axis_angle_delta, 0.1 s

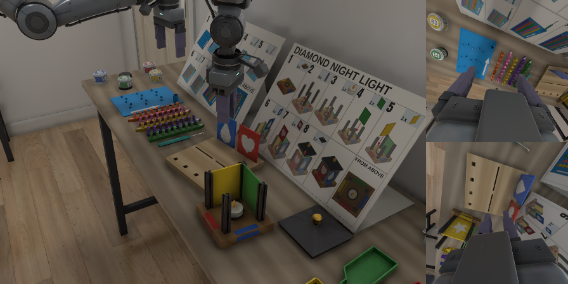R 505 -302 153, 0 0 -100, 90 44 0, 27. L 591 57 203, 0 0 -100, 0 -100 0, 94. Base. Camera -36 -915 592, 53 65 -54, 77 -63 0

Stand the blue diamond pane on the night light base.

right position: 3.4 3.9 -0.6; rotation: 0.00 0.00 -1.00 15.8
left position: 0.0 0.0 0.0; rotation: -0.96 0.27 -0.04 0.1
base: 0.0 0.0 0.0
